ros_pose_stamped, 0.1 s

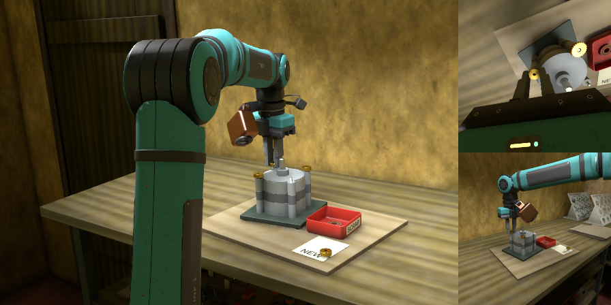R 760 181 126, 0 0 -100, -30 -95 0, 20. Camera -375 -445 509, 80 54 -26, 54 -84 -7
pose: {position: {x: 0.7601, y: 0.1810, z: 0.1265}, orientation: {x: -0.989, y: 0.151, z: -0.002, w: 0.001}}
gripper: {position: 0.0204}

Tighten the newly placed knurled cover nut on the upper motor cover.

pose: {position: {x: 0.7599, y: 0.1803, z: 0.1261}, orientation: {x: -0.888, y: 0.460, z: -0.002, w: 0.000}}
gripper: {position: 0.0000}
